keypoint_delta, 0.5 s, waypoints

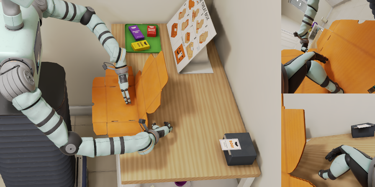R 166 1296 1011, -8 53 85, 100 0 9, 37, tips 13 16 104, 18 63 105, 3 68 105. L 9 1311 1199, 22 97 7, -20 -2 98, 81, tips 13 11 103, 18 -88 104, 3 -90 106. Base. Camera 2190, 4 73 68, 100 -6 0

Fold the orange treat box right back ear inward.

R499500500494499500505499501t500497500i500504500m500499500 L504515504496502495492500494t500499500i501499500 B500500500
